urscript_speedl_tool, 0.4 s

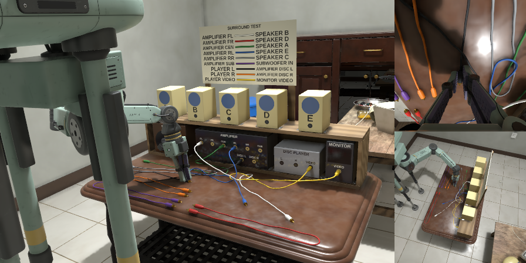R -92 541 1261, 18 98 -13, 57 0 82, 11. Base. Camera 562, -2 28 96, 100 8 0

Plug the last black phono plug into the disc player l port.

speedl(in_tool([-0.004, 0.000, -0.020, 0.00, 0.00, 0.00]), a=5)
rq_move(254)
set_base([0.000, 0.000, 0.000])
